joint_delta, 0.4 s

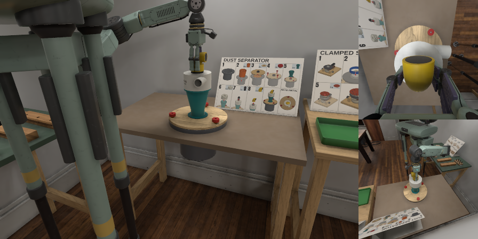R joints 20 118 82 82 64 101 16, 442 -487 275, 1 0 -100, -85 53 -1, 56. Torso joints 605. Base. Camera -527 -283 437, 91 -10 -40, -13 -99 -5

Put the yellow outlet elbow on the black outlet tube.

R497492505512505489495491 B500500500
